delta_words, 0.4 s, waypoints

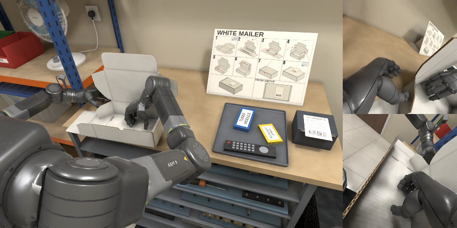R -178 602 699, 0 100 1, -93 0 36, 48, tips 15 15 124, 21 78 125, 4 78 125, -13 78 122, -27 80 109. L -329 567 824, 81 37 -46, -47 -5 -88, 52, tips 14 -14 124, 21 -81 125, 4 -81 125, -13 -82 121, -28 -84 109. Base. Camera 1470, -4 62 78, 100 7 0

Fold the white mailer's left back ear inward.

R right 1 down 15 near 2 tipaway 0 close 3t498505500i500504501m500500501r500500500l500499500 L right 50 up 3 near 32 cw 9 close 19t501486498i500508500m500504500r500506500l500506500 B500501500
